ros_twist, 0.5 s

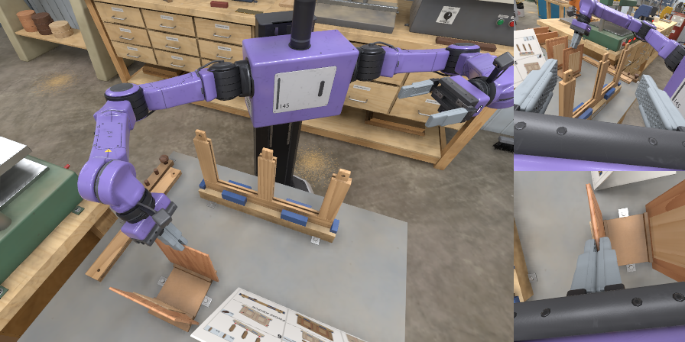R 536 -427 206, 24 35 -91, 83 -56 0, 4. L 427 146 404, 0 -100 -7, -100 0 0, 94. Base. Camera 806 -303 752, -62 13 -78, 22 98 -1

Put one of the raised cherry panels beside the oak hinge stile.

right_twist: {linear: {x: -0.008, y: 0.035, z: 0.145}, angular: {x: 0.00, y: 0.00, z: 0.00}}
right_gripper: {position: 0.000}
left_twist: {linear: {x: 0.000, y: 0.000, z: 0.000}, angular: {x: 0.00, y: 0.00, z: 0.00}}
left_gripper: {position: 0.094}
cmd_vel: {linear: {x: 0.000, y: 0.000}, angular: {z: 0.000}}
